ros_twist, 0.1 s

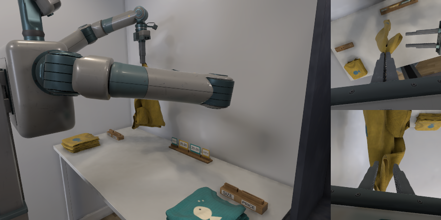R 620 77 432, 20 94 -29, -98 21 1, 41. L 632 180 586, -1 0 -100, -17 -99 0, 3. Base. Camera -114 -859 582, 64 73 -22, 75 -66 -2

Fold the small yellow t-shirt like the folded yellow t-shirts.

right_twist: {linear: {x: 0.019, y: 0.087, z: -0.029}, angular: {x: 0.00, y: 0.00, z: 0.00}}
right_gripper: {position: 0.041}
left_twist: {linear: {x: 0.000, y: 0.000, z: 0.000}, angular: {x: 0.00, y: 0.00, z: 0.00}}
left_gripper: {position: 0.005}
cmd_vel: {linear: {x: 0.000, y: 0.000}, angular: {z: 0.00}}
